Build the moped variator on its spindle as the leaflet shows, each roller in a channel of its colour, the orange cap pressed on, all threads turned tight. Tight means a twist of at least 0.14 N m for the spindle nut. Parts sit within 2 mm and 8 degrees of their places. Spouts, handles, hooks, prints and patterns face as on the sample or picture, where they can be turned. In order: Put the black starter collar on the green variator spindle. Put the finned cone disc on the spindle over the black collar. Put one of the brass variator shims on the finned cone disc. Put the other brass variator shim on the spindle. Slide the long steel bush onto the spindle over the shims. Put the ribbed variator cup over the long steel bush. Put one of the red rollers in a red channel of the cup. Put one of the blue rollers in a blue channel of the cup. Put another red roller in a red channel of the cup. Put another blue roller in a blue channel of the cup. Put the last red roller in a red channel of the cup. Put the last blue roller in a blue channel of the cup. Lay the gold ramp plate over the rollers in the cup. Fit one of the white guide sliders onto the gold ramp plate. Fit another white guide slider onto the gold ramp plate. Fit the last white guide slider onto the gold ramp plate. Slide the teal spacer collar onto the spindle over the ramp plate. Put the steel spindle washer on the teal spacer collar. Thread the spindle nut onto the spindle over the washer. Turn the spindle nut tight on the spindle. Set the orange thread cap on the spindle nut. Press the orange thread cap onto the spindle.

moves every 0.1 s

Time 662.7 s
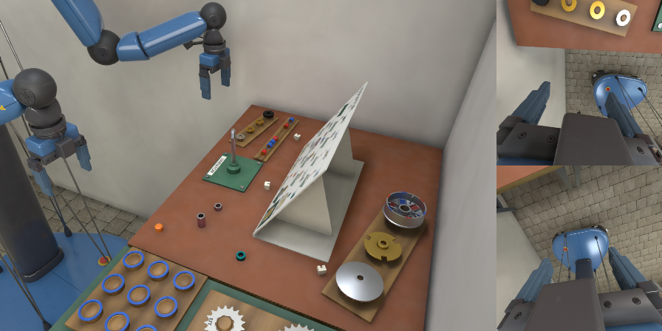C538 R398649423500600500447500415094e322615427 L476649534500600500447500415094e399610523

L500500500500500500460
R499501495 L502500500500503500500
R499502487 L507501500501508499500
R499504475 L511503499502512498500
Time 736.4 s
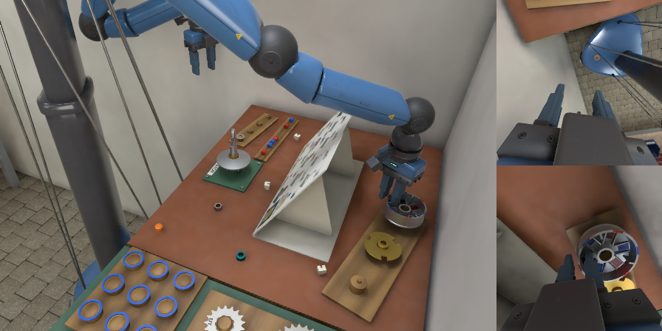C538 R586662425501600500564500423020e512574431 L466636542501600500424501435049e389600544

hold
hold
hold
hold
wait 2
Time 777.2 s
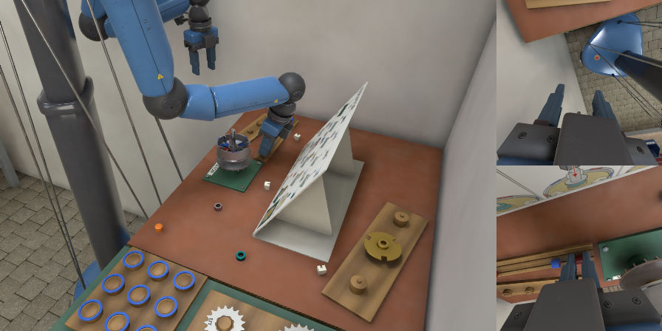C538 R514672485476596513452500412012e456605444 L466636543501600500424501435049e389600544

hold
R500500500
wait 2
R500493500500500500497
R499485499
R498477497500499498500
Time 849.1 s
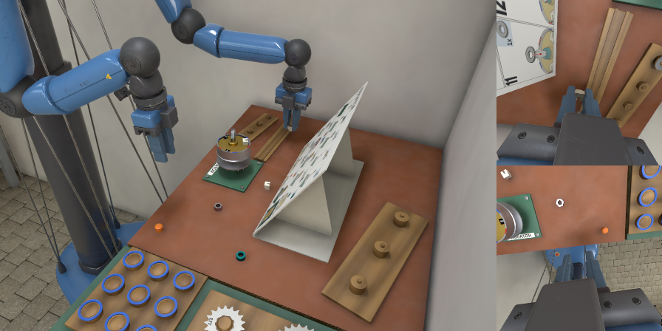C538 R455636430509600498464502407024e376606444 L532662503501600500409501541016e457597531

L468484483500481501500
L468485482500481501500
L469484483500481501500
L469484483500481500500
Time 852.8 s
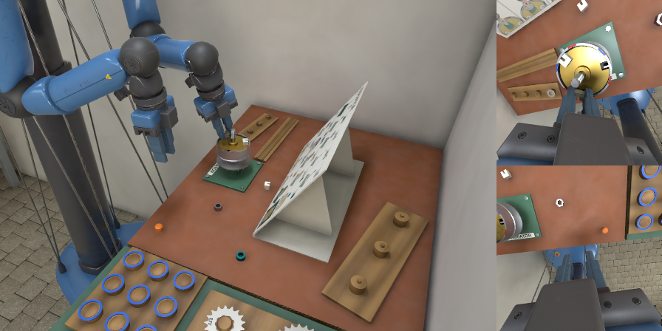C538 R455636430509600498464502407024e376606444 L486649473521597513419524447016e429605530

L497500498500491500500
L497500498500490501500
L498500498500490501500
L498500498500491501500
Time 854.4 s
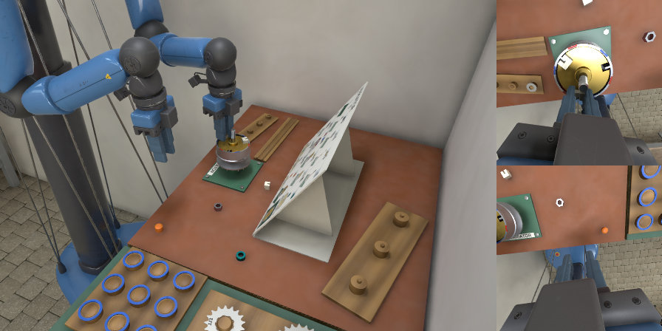C538 R455635430509600498464502407024e376606444 L485651472501600500429501429016e432604530

L503501502499513501500
L503500502500513500500
L502500502500510500500
L501500501500505500500
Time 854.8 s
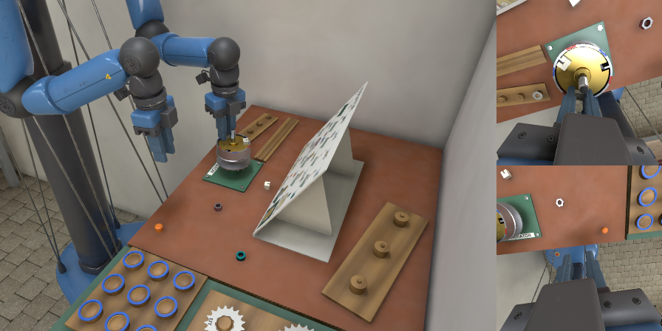C538 R455635430509600498464502407024e376606444 L487651473500600500418500443016e432604531

hold
hold
hold
L500500500500500500510
L500500500500501500508
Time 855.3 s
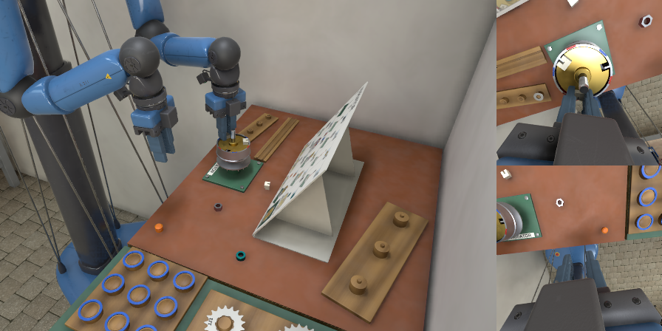C538 R455635430509600498464502407024e376606444 L487651473500600500417500444016e432604531

hold
hold
hold
hold
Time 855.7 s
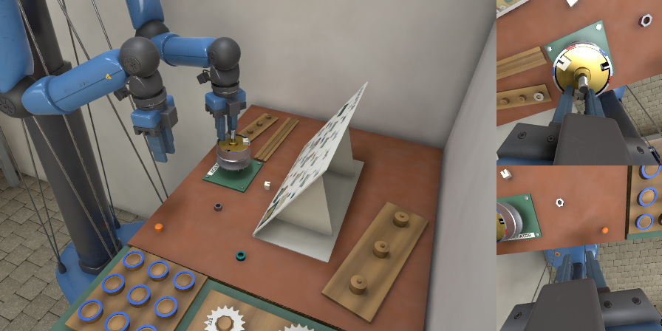C538 R455635430509600498464502407024e376606444 L487651473500600500417500445024e432604531

hold
hold
L500495501
L499487501
L500482509500497500507
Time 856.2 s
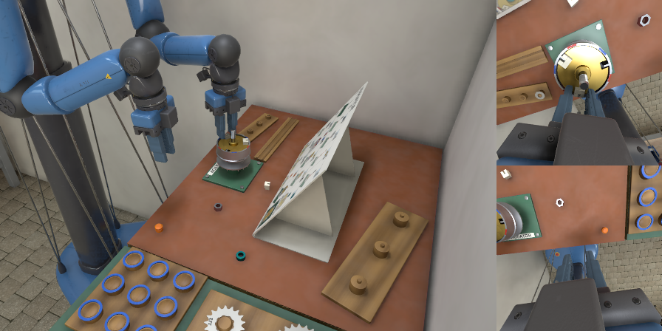C538 R455635430509600498464502407024e376606444 L487649474500600500417500445024e432604531

L502482523500492500500
L512486524500487500500
L528491511500484500500
L541496494501482500500
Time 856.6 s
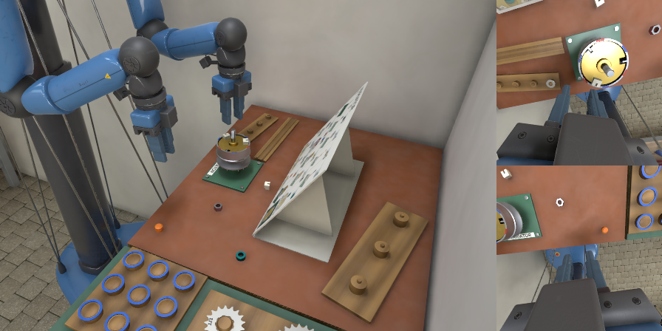C538 R454635430509600498464502407024e376606444 L493642481500600499428500431031e434604532

L547499481501482500500
L543506473500482500500
L534515468500481500500
L522525467500481499500
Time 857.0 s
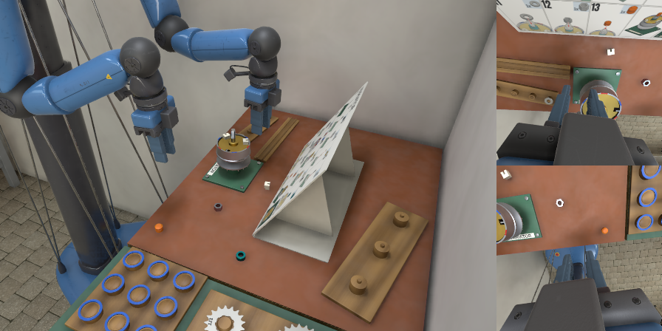C538 R455636430509600498464502407024e376606444 L511646470499600500451500413031e450597520

L511534466499482499500
L504539466499483499500
L500541466500484499500
L499536470500487500500
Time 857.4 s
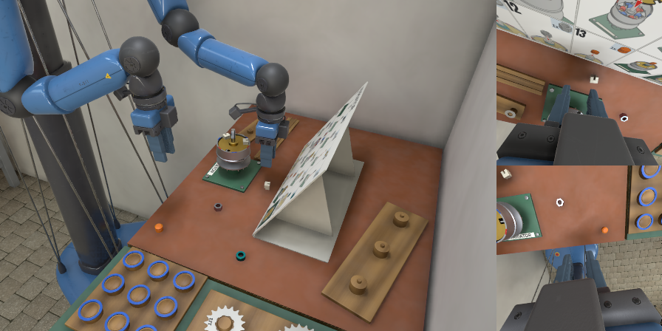C538 R454635430509600498464502407024e376606444 L514662456500600501475501403031e457590509

L499525478499491500500
L499514488499494499500
L498506496
hold
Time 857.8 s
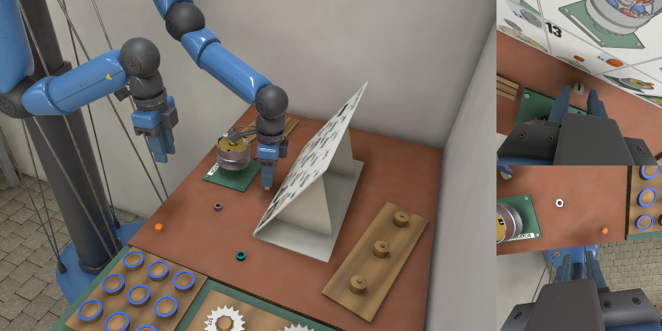C538 R455636429509600498464502407024e376606444 L514669449500600500485500401031e461584503

hold
hold
L500504499
L501509499
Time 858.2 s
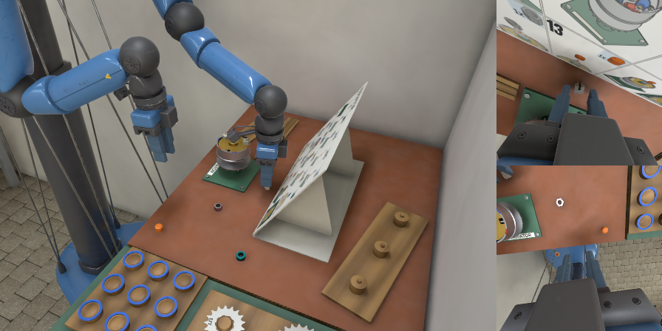C538 R454635430509600498464502407024e376606444 L514670450500600500485500401031e461584503

L501510500500501500500
L501508500
L500505500
hold
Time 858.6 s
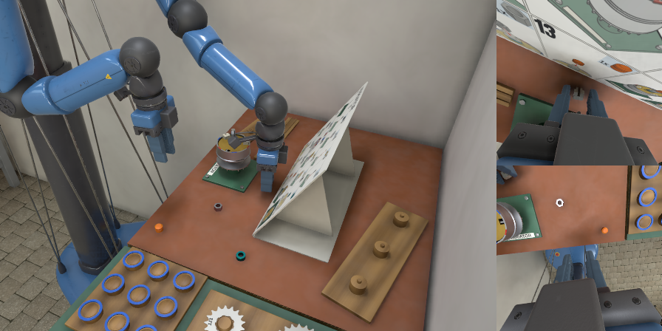C538 R455636430509600498464502407024e376606444 L514674449500600500484500401031e463582501

hold
L500500500500500500469
hold
hold
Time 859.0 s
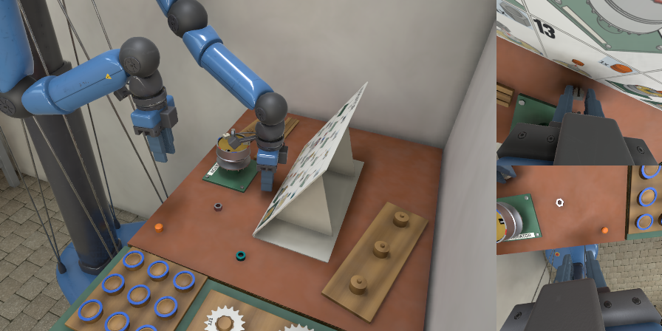C538 R455635430509600498464502407024e376606444 L514674449500600500484500401017e463581501

hold
hold
hold
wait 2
L499491500
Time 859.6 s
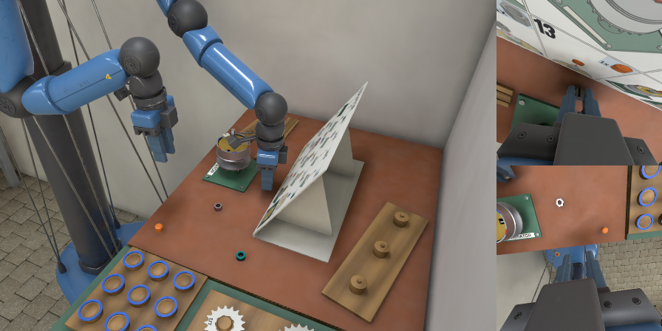C538 R455635430509600498464502407024e376606444 L514673449500600500484500401016e463581501

L498482500500502500500
L495477500500508500500
L492476501500514500500
L491479500500518500500
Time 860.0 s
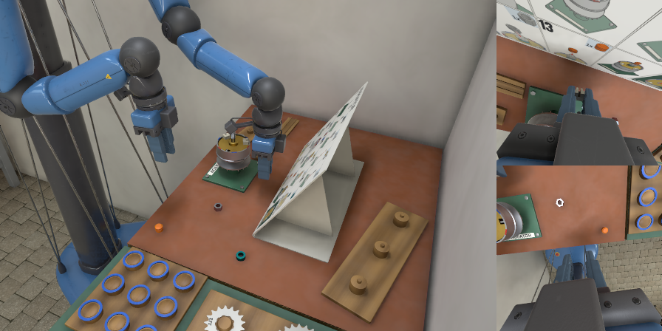C538 R455635430509600498464502407024e376606444 L512663449501600500469500405016e458587505

L490483500500519501500
L490486499500519501500
L490487499500519500500
L490487499501518500500
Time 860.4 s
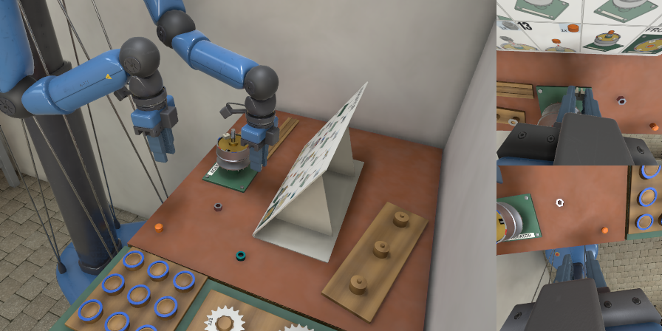C538 R455636430509600498464502407024e376606444 L508657449500600499443500418016e454591508

L490487500501518500500
L491486500500519500500
L490487500500519500500
L490488501500518500500
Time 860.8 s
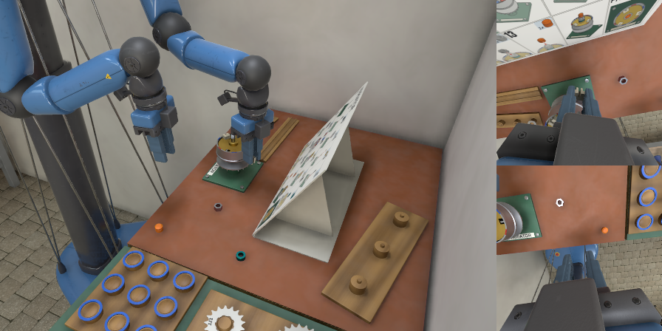C538 R455635430509600498464502407024e376606444 L503651449500600500422500438016e451593509

L491488501500518500500
L491489501500518500500
L490491502500519500500
L490492503500519500500
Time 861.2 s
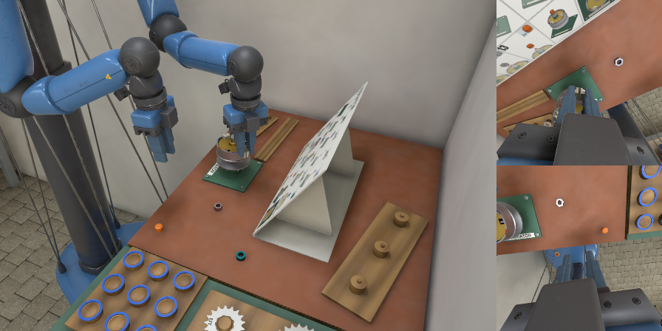C538 R455636430509600498464502407024e376606444 L499647450500600500407500463016e448595511

L491493503500518500500
L491494504500518500500
L491495505500518500500
L491496506501519500500
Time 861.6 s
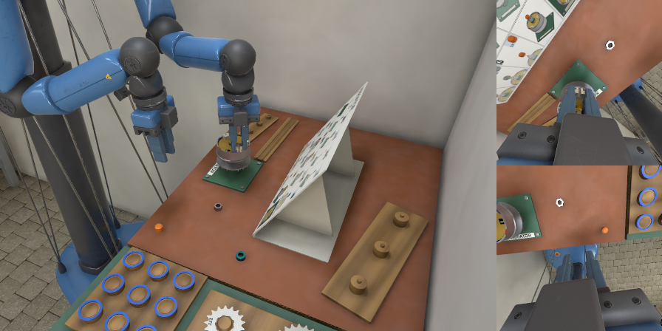C538 R455635430509600498464502407024e376606444 L495644452500600500400500490016e445597513

L492498507501519500500
L492500508500518500500
L492502509500518501500
L492503511500518501500
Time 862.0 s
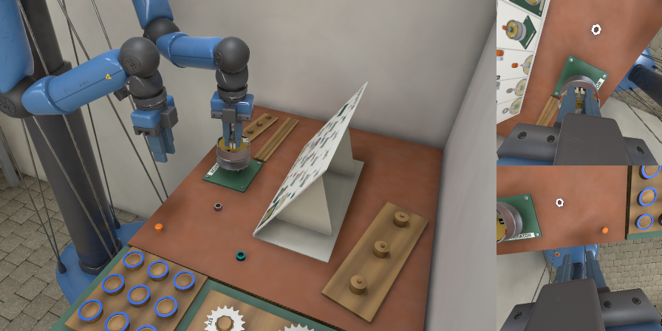C538 R455635430509600498464502407024e376606444 L492644455500600500402500519016e442599516

L492505511500518500500
L493505510500516500500
L495505508500512500500
L498503505500507500500
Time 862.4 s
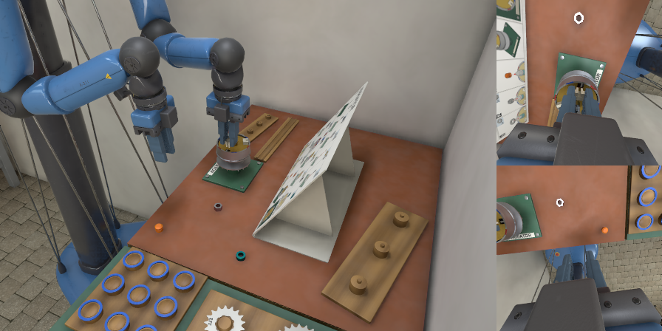C538 R455635430509600498464502407024e376606444 L489646460500600500408500540016e439601520

hold
hold
hold
L500500500501500503500
L500501500503500507500
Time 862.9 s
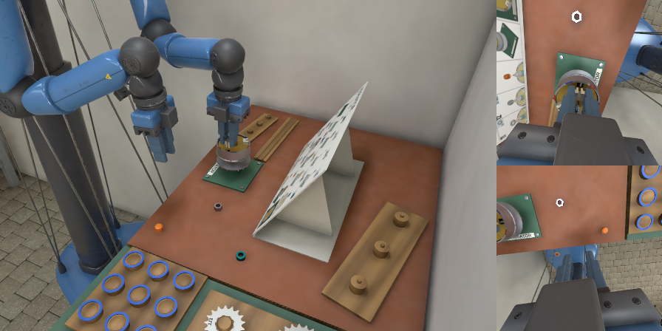C538 R455635430509600498464502407024e376606444 L489647460498600501409498541016e440600520

L501502499505500510500
L501503499505500512500
L501502499505499511500
L501501500504500508500
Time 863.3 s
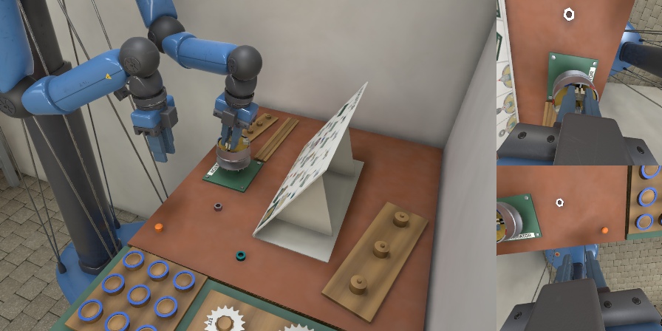C538 R455636430509600498464502407024e376606444 L489648459481598508410480539016e447596514

L500502500502500504500
L499503500500500501500
L499501500499501500500
L498500499500503500500
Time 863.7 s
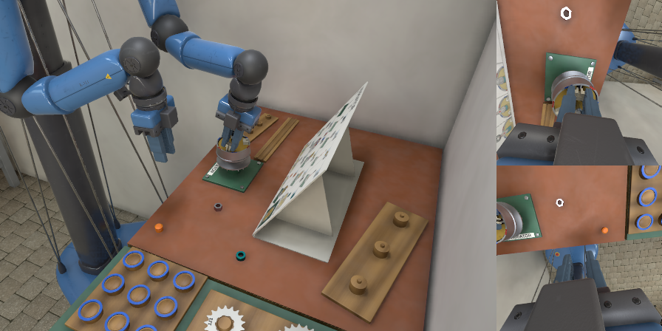C538 R455635430509600498464502407024e376606444 L489649459478597510412476540016e448595513

L498500499500504500500
L499500498500504500500
L498500498500503500500
L498500499500503500500
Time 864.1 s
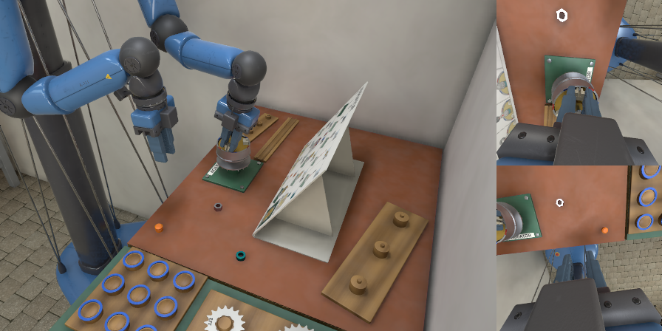C538 R455636430509600498464502407024e376606444 L488649459478597511414476545016e448595512

L498501500
L499501500
L501501499500497500500
L502500499500493500500
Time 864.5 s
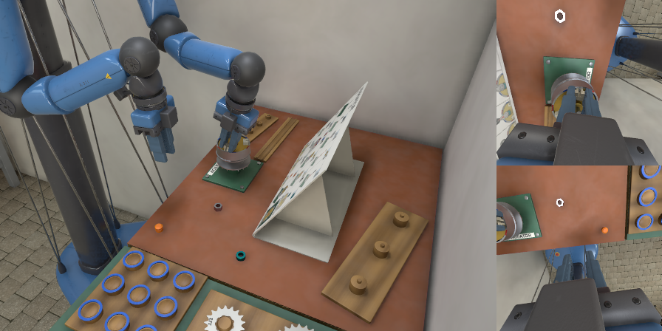C538 R455635430509600498464502407024e376606444 L488649458478597511414476545016e448595512

L503500499500491500500
L503500499500490500500
L503500500500491500500
L502500500500492499500
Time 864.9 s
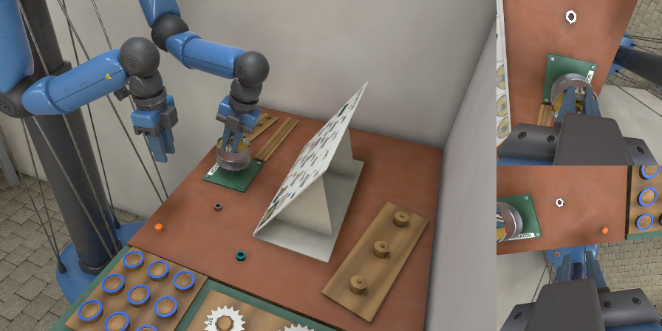C538 R455635430509600498464502407024e376606444 L489649458477597508408476532016e449595512

L502501500499492497500
L501501500498494495500
L501501500498496492500
L500501500498497491500
